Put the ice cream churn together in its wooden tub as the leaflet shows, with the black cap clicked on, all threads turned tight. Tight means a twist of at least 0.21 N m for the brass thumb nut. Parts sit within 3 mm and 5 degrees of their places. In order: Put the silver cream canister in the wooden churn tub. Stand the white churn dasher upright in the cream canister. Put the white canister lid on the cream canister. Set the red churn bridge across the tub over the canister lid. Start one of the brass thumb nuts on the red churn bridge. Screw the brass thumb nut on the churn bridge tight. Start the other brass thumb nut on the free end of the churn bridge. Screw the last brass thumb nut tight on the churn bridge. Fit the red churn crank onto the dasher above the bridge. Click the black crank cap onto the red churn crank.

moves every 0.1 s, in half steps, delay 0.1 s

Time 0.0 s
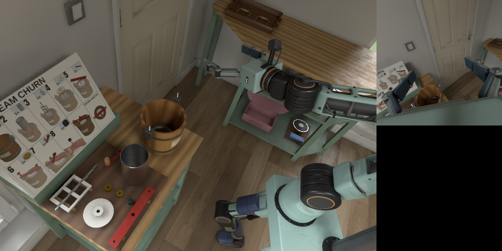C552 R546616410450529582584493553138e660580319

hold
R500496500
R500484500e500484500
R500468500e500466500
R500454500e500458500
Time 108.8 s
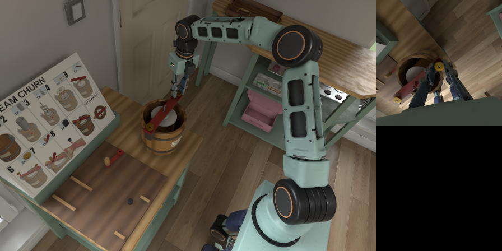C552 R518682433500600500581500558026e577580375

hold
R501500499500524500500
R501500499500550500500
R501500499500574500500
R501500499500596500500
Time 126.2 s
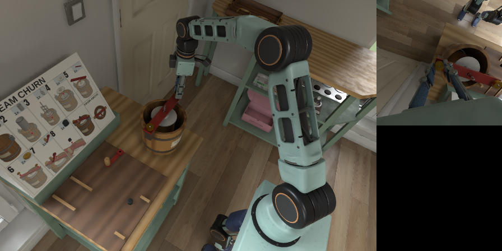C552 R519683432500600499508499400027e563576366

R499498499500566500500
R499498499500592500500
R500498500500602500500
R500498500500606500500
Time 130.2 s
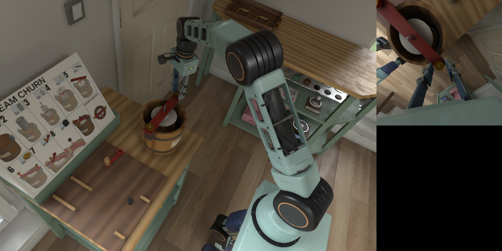C552 R518682432501600500444501583038e546578356

R501500501500394500500
R500500500500394500500
R500500500500394500500
R500500500500392500500
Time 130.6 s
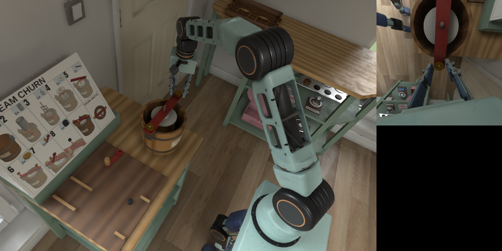C552 R518682432500600499400500507038e551576359

R500500500500392500500
R500500500500394500500
R500500500500394500500
R500500500500392500500
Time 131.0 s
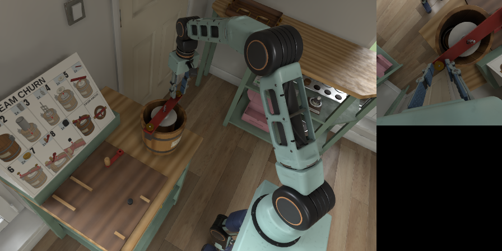C552 R518682432500600500426500432038e557576362

R500500500500392500500
R500500500500392500500
R500500500500394500500
R500502500499394499500
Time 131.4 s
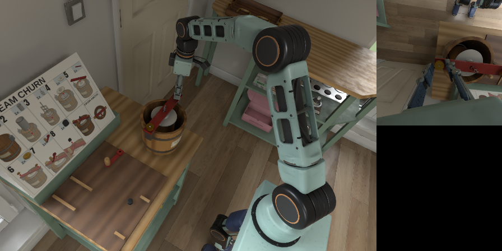C552 R518682432500600500499500400038e562575365

R500502500499394499500
R500500500500392500500
R501498499500392500500
R501500499500394500500
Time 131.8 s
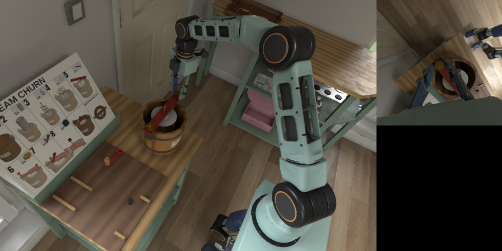C552 R518682432500600500572500430038e567577368

R500502500500394500500
R500502500500394500500
R500500500500392500500
R500500500500396500500
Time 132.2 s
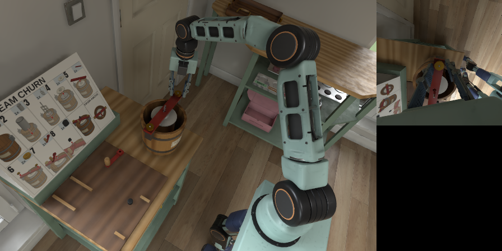C552 R519683432500600500600500504038e572578371

R500500500500416500500
R500500500500440500500
R500500500500468500500
hold
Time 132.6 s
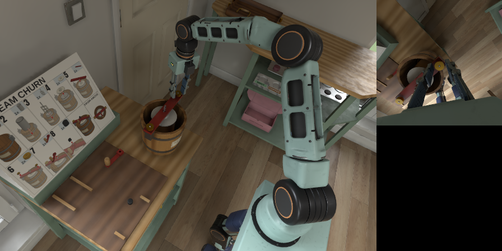C552 R518682432500600500582500557038e576579374

hold
R500500500499500501478
R500500500499504501500e506504506
R500500500500522500500e499502501
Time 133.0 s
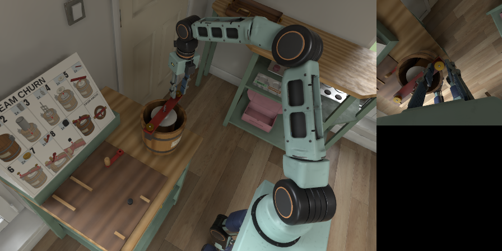C552 R519682432500600500582500558033e576580374

R500500500500546500500
R500500500500574500500
R500500500500592500500
R500500500500600500500
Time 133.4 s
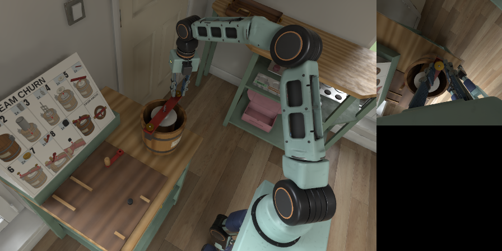C552 R519683432500600500598500519027e575579373

R500498500500600500500
R500498500500576500500
R500498500500548500500
R500498500500536500500
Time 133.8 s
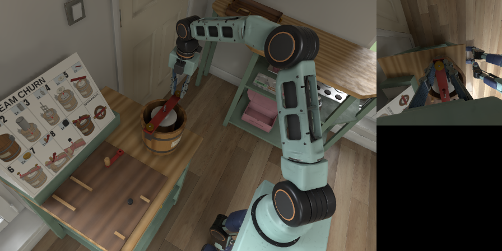C552 R519683432500600500590500457027e570577370

R500498500500534500500
R500498500500534500500
R500498500500540500500
R500498500500564500500
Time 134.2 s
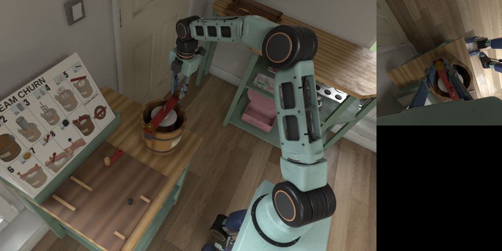C552 R519683432500600500576500435027e569577369

R500498500500588500500
R500498500500602500500
R500498500500604500500
R500498500500604500500
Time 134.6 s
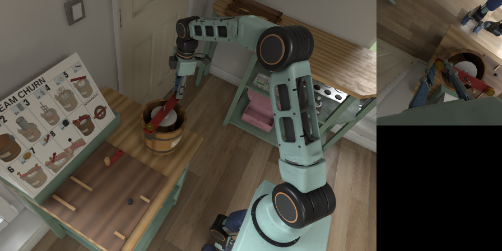C552 R519683432500600500529500404027e565576367

R500498500500598500500
R500498500500576500500
R500498500500548500500
R500498500500536500500
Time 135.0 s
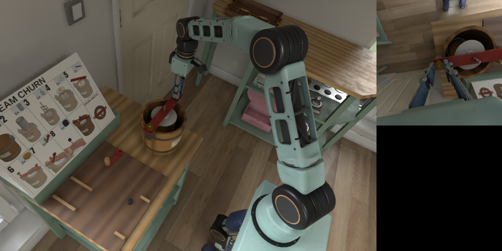C552 R519683432500600500457500410027e560576364

R500498500500534500500
R500498500500534500500
R500498500500540500500
R500498500500564500500
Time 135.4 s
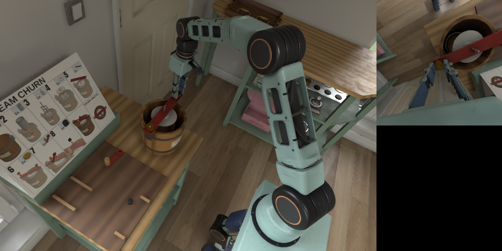C552 R519683433500600500435500424027e558576363

R500498500500588500500
R500498500500600500500
R500498500500598500500
R500498500500576500500
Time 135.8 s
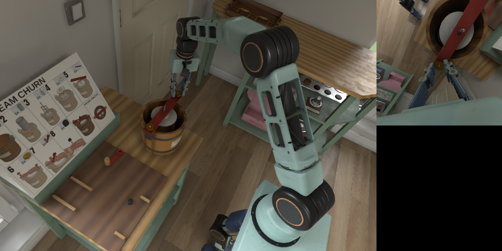C552 R519683433500600500402500480027e554576361

R500498500500550500500
R499498499500536500500
R499498499500534500500
R499498499500534500500
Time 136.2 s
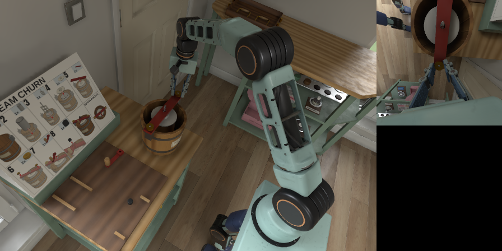C552 R519683433500600500402500519027e551576359

R500498500500538500500
R500498500500562500500
R499498499500590500500
R499498499500602500500
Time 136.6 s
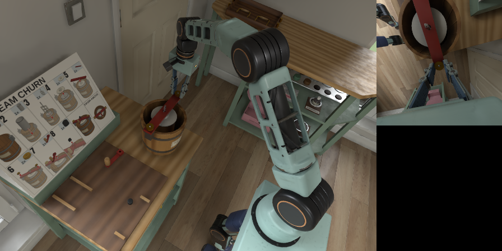C552 R519683433500600499417501556027e549577358

R499498499500598500500
R499498499500576500500
R499496499500550500500
R499496499500536500500
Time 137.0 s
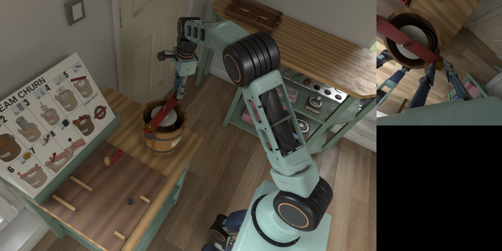C552 R519683433500600499467501594027e544578356

R499496499500534500500
R499496499500534500500
R499496499500534500500
R499496499500540500500
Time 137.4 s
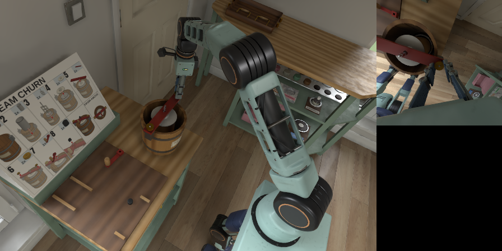C552 R519683433500600499493501600027e543579355

R499496499500546500500
R499496499500536500500
R499496499500524500500
R499496499500518500500
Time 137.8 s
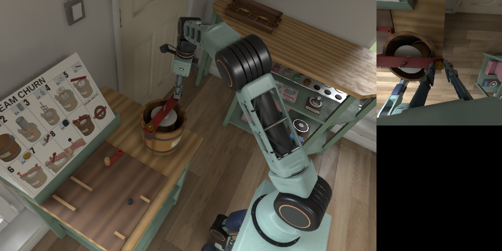C552 R519683433500600499521501598027e541580354

R499496499500516500500
R499496499500516500500
R499496499500518500500
R499496499500530500500
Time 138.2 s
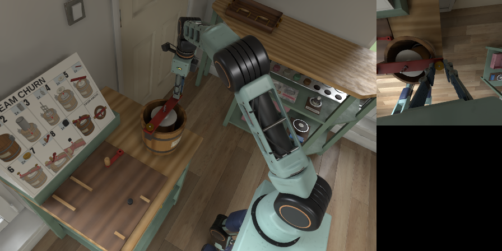C552 R519683433500600499533501595027e540581354

R499496499500544500500
R499496499500550500500
R499496499500548500500
R500500500500496500500
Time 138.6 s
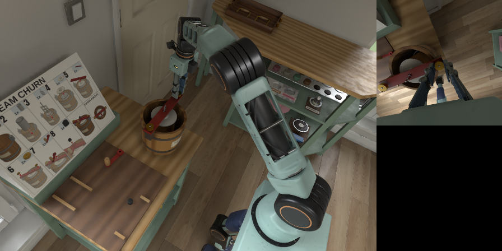C552 R519683433500600499563500578027e538582353

hold
hold
hold
hold
R500500500500518500500
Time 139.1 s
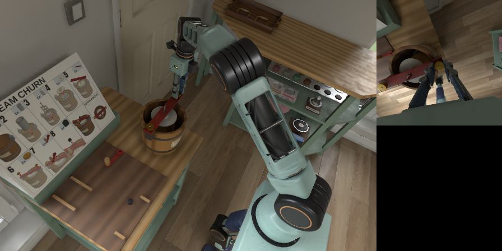C552 R519683433500600499558501582027e538582353

R500500500500536500500
R500500500500540500500
R500500500500536500500
R501500499500522500500
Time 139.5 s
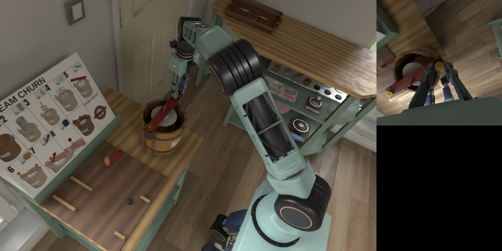C552 R519683433500600499573501569027e536582352

hold
hold
R501500499500518500500
R501500499500532500500
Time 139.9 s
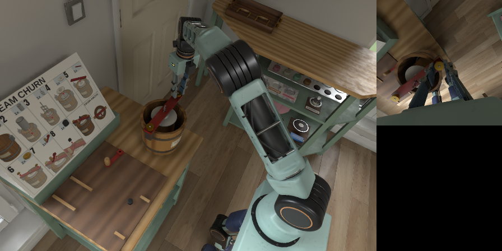C552 R519683433500600499579500561027e536583352

R500500500500524500500
hold
hold
R500500500500502500514
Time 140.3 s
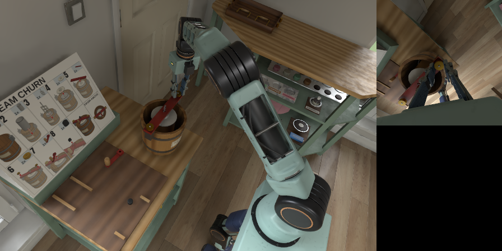C552 R519683432500600499587500549026e535583352

hold
hold
hold
hold
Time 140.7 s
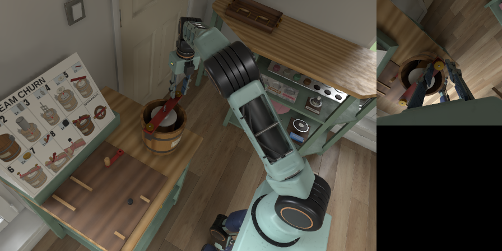C552 R519683432500600499588500548041e535583351

hold
R494478494500498500500
R485460487500490500500
R458464465500472500500
R435486443500454500500
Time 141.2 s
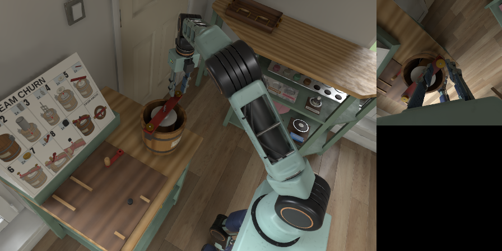C552 R518680432500600499587501549041e535581350

R420496430500444500500
R420500427500444500500
R420500427500444500500
R420502430499444499500
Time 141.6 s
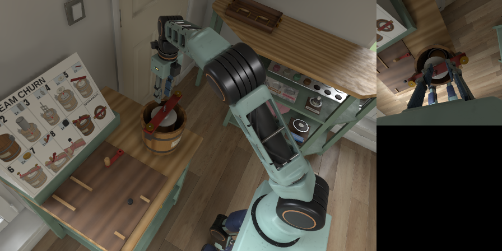C552 R503676419500600500565500576041e533578341

R420506430500442500500
R425516433500442500500
R429526438500440500500
R438538446500438500503
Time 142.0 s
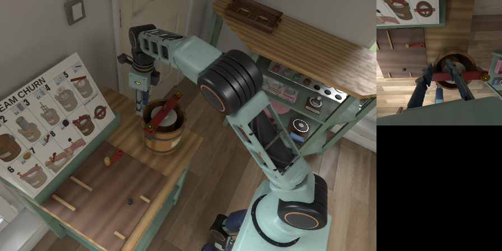C552 R484678402501600500521500598041e530578334

R449550455499438501500
R454560461499438501500
R464570468499440501500
R472580474500440500500
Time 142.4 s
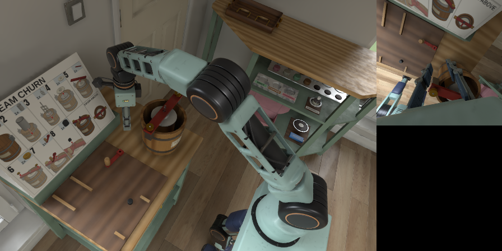C552 R472689392501600500474500597044e526582333

R479590481501438501500
R485594487500440503500
R492588494499448501500
R494578497500458500500
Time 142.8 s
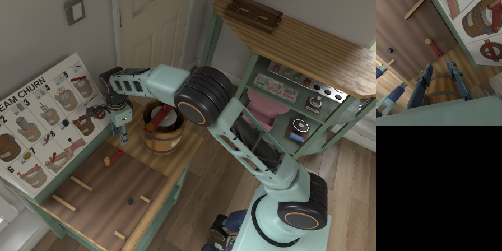C552 R467705388501600500438500578044e521590337

R499554499501472501500
R500532497501482501500
R501514501500492500500
R500508500500496500500
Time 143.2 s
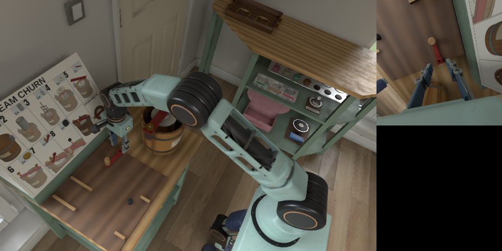C552 R466720387501600500418500557044e518597341

hold
R500500500
hold
hold
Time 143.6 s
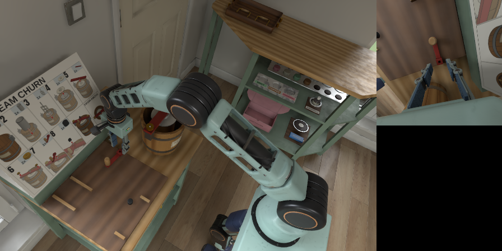C552 R466721387501600500417500555043e518597341

hold
R500522500499502501496
R499544501499502501493
R500550503
R499540501
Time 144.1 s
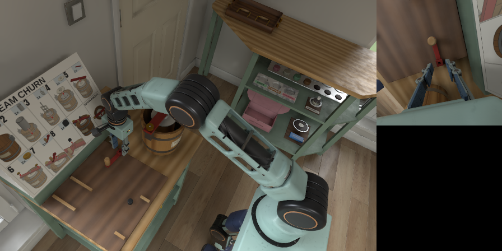C552 R466726387500600499417500556036e517600342

R500522500
hold
hold
R499500499500500500473
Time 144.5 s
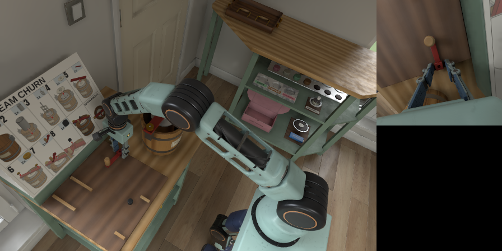C552 R466732387500600500417500556036e516604343

hold
R500500500
hold
hold
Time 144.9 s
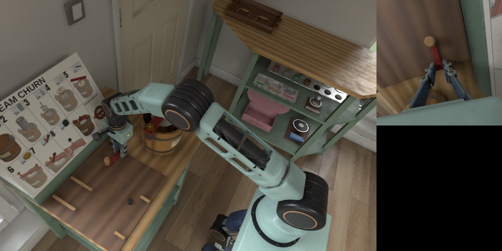C552 R466732387500600500417500556022e516604343

hold
hold
hold
R500478500
R500452500500494500500
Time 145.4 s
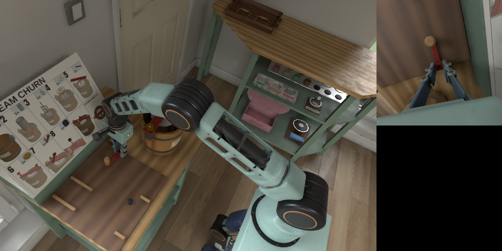C552 R466732387500600499417500556021e516604343

R500424500500478500500
R500408500500462500500
R500398500500454500500
R503396500499450499500
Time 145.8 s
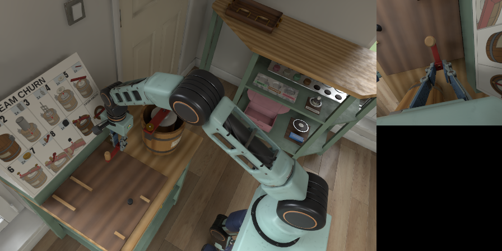C552 R466717387499600500409499542021e520594342

R508396506499448499500
R514400512499448499500
R526406522499446499500
R540412531499442499500
